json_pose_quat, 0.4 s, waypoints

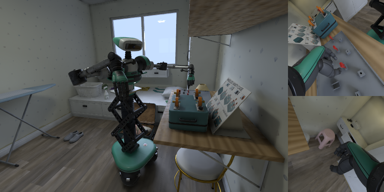R 423 -490 1117, 1 1 -100, 82 -57 0, 42, tips 15 18 125, 21 75 125, 4 76 125, -12 76 122, -28 78 109. L 473 431 959, 0 0 -100, -26 97 0, 19, tips 15 -23 124, 15 -71 125, 6 -44 74, -10 -41 66, -22 -39 60. Base. Camera 926 -1003 1336, -56 77 -30, 81 58 -4
{"right": {"position": [0.423, -0.490, 1.117], "rotation": [0.002, -0.886, -0.464, -0.005], "gripper": 0.042, "thumb": [0.015, 0.018, 0.125], "index": [0.021, 0.075, 0.125], "middle": [0.004, 0.076, 0.125], "ring": [-0.012, 0.076, 0.122], "little": [-0.028, 0.078, 0.109]}, "left": {"position": [0.473, 0.431, 0.959], "rotation": [0.000, 0.131, -0.991, 0.002], "gripper": 0.019, "thumb": [0.015, -0.023, 0.124], "index": [0.015, -0.071, 0.125], "middle": [0.006, -0.044, 0.074], "ring": [-0.010, -0.041, 0.066], "little": [-0.022, -0.039, 0.060]}, "base": [0.000, 0.000, 0.000]}

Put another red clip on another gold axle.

{"right": {"position": [0.423, -0.490, 1.116], "thumb": [0.015, 0.019, 0.124]}, "left": {"position": [0.475, 0.430, 0.925], "rotation": [-0.002, 0.136, -0.991, -0.004]}}
